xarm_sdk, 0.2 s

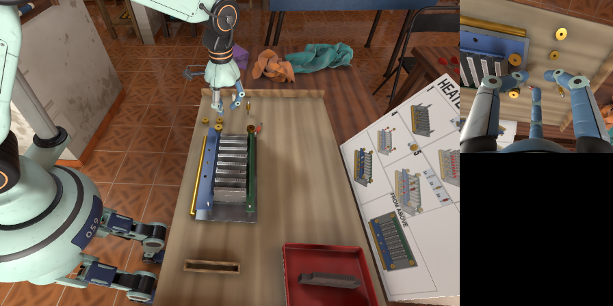R 428 292 128, 1 0 -100, 34 94 0, 30, tips 0 -23 146, 20 11 146, -20 12 146. Base. Camera 488 -250 566, -6 63 -77, 100 5 -3
arm.set_servo_cartesian([428.1, 292.4, 127.9, 179.9, 0.5, 159.9])
arm.set_gripper_position(178)
arm.move_thumb(0.0, -23.1, 146.0)
arm.move_index(19.8, 11.5, 146.0)
arm.move_middle(-19.6, 11.5, 146.3)
base.move(0.0, 0.0, 0.0)

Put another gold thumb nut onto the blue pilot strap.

arm.set_servo_cartesian([381.4, 321.1, 115.9, 179.9, 0.5, 176.9])
arm.move_thumb(0.0, -23.3, 146.0)
arm.move_index(19.9, 11.6, 146.0)
arm.move_middle(-19.4, 12.0, 146.2)
base.move(0.0, 0.1, 0.0)
